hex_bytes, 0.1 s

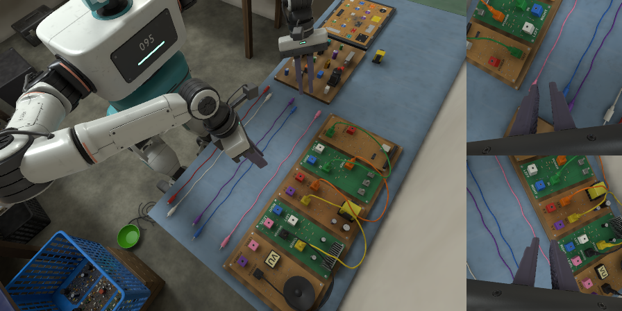R 12 579 283, 42 91 -5, 30 -19 -94, 18. L 171 624 545, 16 91 -38, -98 19 3, 18. Base. Camera 745, -9 89 45, 100 10 0

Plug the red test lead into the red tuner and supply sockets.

7197CC7B281674B794DB07AB86D7DD7E973A88ADB0800800800
